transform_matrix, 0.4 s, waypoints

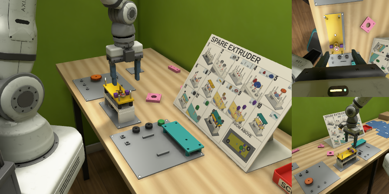R 385 -196 150, 0 -1 -100, 59 -81 1, 73. Base. Camera -485 -404 568, 87 14 -48, 16 -99 0
matrix: 0.809 0.588 0.000 0.385 0.588 -0.809 -0.009 -0.196 -0.006 0.008 -1.000 0.150; gripper: 0.073
base: 0.000 0.000 0.000

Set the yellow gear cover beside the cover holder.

matrix: 0.809 0.588 0.004 0.404 0.588 -0.809 -0.003 -0.164 0.002 0.004 -1.000 0.101
